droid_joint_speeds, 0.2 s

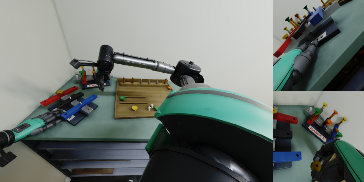R joints 96 78 -80 122 60 -84 70, 485 -327 1005, 0 1 -100, 90 -44 -1, 19, tips 15 29 124, 24 64 125, 7 63 125, -10 42 56, -22 42 51. L joints 70 27 -80 78 96 -33 -38, 564 -54 828, 14 -28 -95, -32 90 -31, 30, tips 55 -104 74, 27 -144 96, 4 -154 101, -18 -144 98, -39 -120 89. Torso joints 236. Base. Head -55 31. Camera 107 -73 1304, 42 -70 -58, -81 -57 11

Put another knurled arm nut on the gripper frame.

[-0.01, -0.81, 0.04, -0.47, -0.12, -0.19, 0.13, 0.95, 0.000, 0.000, 0.000, 0.000, 0.000, 0.000, 0.000, 0.000, 0.000, 0.000, 0.000, 0.000, 0.000, 0.000, 0.000, 0.00, 0.00, 0.00, 0.00, 0.00, 0.00, 0.00, 0.85, 0.000, 0.000, 0.000, 0.000, 0.000, 0.000, -0.001, 0.007, 0.007, 0.000, 0.000, 0.000, 0.000, 0.000, 0.000, 0.000, 0.000, 0.000, 0.00, 0.00, 0.00]
